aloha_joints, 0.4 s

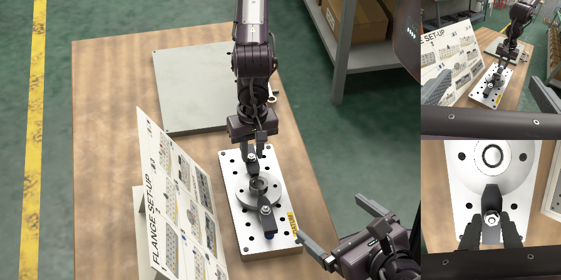R joints 96 32 -125 102 -58 -1 -105, 441 -151 67, 0 0 -100, 99 -12 0, 26. L joints 44 75 -37 90 -66 58 -140, 492 273 340, 11 -95 -28, -98 -15 13, 110. Torso joints 843. Base. Camera 901 826 1208, -24 -66 -71, -93 38 -4
[0.766, 1.308, -0.649, 1.564, -1.147, 1.014, -2.441, 1.00, 1.683, 0.562, -2.178, 1.787, -1.017, -0.022, -1.828, 0.23, 0.843, 0.000, 0.000, 0.000]

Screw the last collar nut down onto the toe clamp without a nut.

[0.767, 1.308, -0.649, 1.564, -1.146, 1.014, -2.440, 1.00, 1.730, 0.533, -2.242, 1.796, -0.970, 0.005, -2.523, 0.00, 0.843, 0.000, 0.000, 0.000]
